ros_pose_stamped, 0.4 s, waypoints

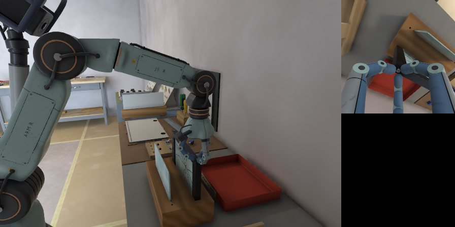R 477 -13 1033, 0 1 -100, -5 100 1, 13, tips 0 -14 133, 12 7 133, -12 7 133. Base. Camera 239 -539 1374, 26 92 -30, 96 -28 -2
pose: {position: {x: 0.4773, y: -0.0127, z: 1.0330}, orientation: {x: 0.024, y: -1.000, z: -0.003, w: 0.002}}
gripper: {position: 0.0125}
thumb: {thumb_x: 0.0000, thumb_y: -0.0138, thumb_z: 0.1326}
index: {index_x: 0.0124, index_y: 0.0074, index_z: 0.1327}
middle: {middle_x: -0.0125, middle_y: 0.0074, middle_z: 0.1325}
base: {forward: 0.0000, left: 0.0000, turn_left: 0.000}

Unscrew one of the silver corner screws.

pose: {position: {x: 0.4770, y: -0.0131, z: 1.0329}, orientation: {x: -0.414, y: -0.910, z: 0.000, w: 0.003}}
gripper: {position: 0.0123}
thumb: {thumb_x: 0.0000, thumb_y: -0.0137, thumb_z: 0.1326}
index: {index_x: 0.0120, index_y: 0.0072, index_z: 0.1328}
middle: {middle_x: -0.0126, middle_y: 0.0074, middle_z: 0.1325}
base: {forward: -0.0001, left: 0.0000, turn_left: 0.000}
